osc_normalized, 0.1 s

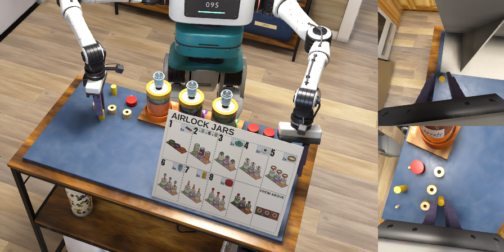R 446 -392 62, 0 0 -100, 100 -5 0, 21. L 712 283 91, 34 -1 -94, -4 -100 0, 37. Base. Camera 1689 -67 1318, -69 0 -73, -4 100 4

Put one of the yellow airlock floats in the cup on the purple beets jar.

[0.002, 0.004, 0.031, 0.000, 0.000, 0.000, 0.83, 0.000, 0.000, 0.000, 0.000, 0.000, 0.000, 0.42, 0.000, 0.000, 0.000]
